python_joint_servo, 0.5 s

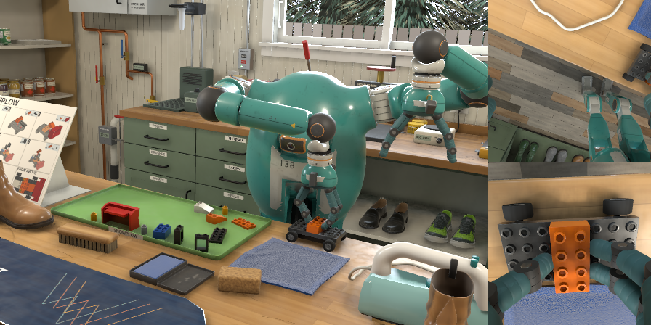R joints 102 25 -80 81 96 -83 6, 454 59 55, 0 3 -100, 34 94 3, 28, tips 0 -22 145, 12 24 147, -12 24 146. L joints 102 67 -61 84 -78 110 -47, 493 272 254, 0 1 -100, 0 -100 -1, 126, tips 0 75 145, 12 -74 147, -12 -74 147. Torso joints 478. Base. Camera 1728 71 541, -95 -15 -26, -17 99 4
right.servo_j([1.778, 0.441, -1.388, 1.418, 1.668, -1.446, 0.112])
right.gripper.move(0.028)
right.move_thumb(0.000, -0.022, 0.145)
right.move_index(0.012, 0.024, 0.147)
right.move_middle(-0.012, 0.024, 0.146)
left.servo_j([1.773, 1.176, -1.067, 1.471, -1.353, 1.921, -0.821])
left.gripper.move(0.126)
left.move_thumb(0.000, 0.075, 0.145)
left.move_index(0.012, -0.074, 0.147)
left.move_middle(-0.012, -0.074, 0.147)
torso.move(0.478)
base.move(0.000, 0.000, 0.000)

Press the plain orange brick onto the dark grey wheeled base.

right.servo_j([1.794, 0.465, -1.370, 1.427, 1.689, -1.474, 0.103])
right.gripper.move(0.026)
right.move_thumb(0.000, -0.021, 0.146)
right.move_index(0.012, 0.020, 0.147)
right.move_middle(-0.012, 0.021, 0.147)
left.servo_j([1.772, 1.175, -1.068, 1.470, -1.353, 1.920, -0.821])
